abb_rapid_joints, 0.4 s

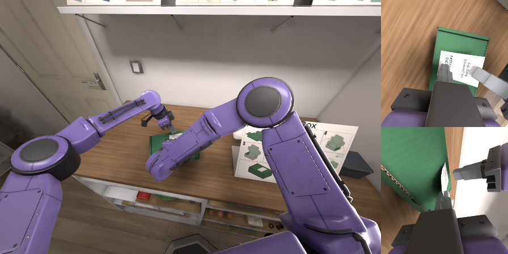R joints 127 -3 49 110 -86 -96 65, 525 -37 125, 80 -33 -50, 53 1 85, 0. L joints 100 10 75 58 -35 -82 -23, 610 -28 126, 0 -37 -93, -100 -1 1, 0. Torso joints 747. Base. Head -12 44. Camera 131 -18 607, 70 -15 -69, -21 -98 0
T_ROB_R: MoveAbsJ [126.7,-3.2,49.4,110.1,-85.7,-95.7,64.5], vmax, fine, tool0;
T_ROB_R: g_MoveTo 0.2;
T_ROB_L: MoveAbsJ [100.1,10.2,75.1,58.2,-35.1,-82.0,-23.4], vmax, fine, tool0;
T_ROB_L: g_MoveTo 0.0;
Set_torso [746.9];
Set_base [0.0,0.0,0.0];
Set_head [-12.0,43.9];

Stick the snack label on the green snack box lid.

T_ROB_R: MoveAbsJ [125.4,-5.1,48.0,111.0,-86.5,-95.9,68.1], vmax, fine, tool0;
T_ROB_R: g_MoveTo 12.2;
T_ROB_L: MoveAbsJ [96.8,6.9,74.4,55.5,-37.8,-78.3,-24.6], vmax, fine, tool0;
T_ROB_L: g_MoveTo 0.1;
